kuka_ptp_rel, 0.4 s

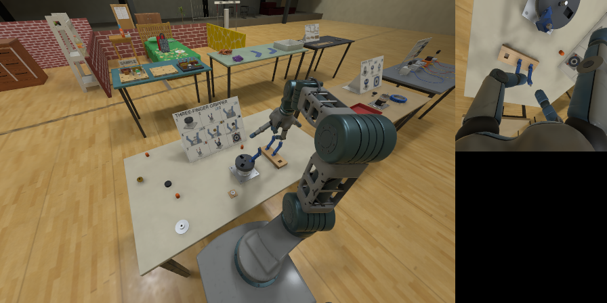R joints 80 -57 0 104 1 58 -14, 458 -322 241, 28 -12 -95, 94 -14 30, 30, tips 0 -24 157, 124 0 138, 0 25 157, -124 0 138. Torso joints 531. Base. Head -24 47. Camera 13 131 723, 63 -28 -73, -40 -92 0

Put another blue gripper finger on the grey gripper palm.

PTP_REL {A1 -7.46, A2 17.51, A3 26.00, A4 -26.14, A5 -1.25, A6 15.79, A7 -21.22}
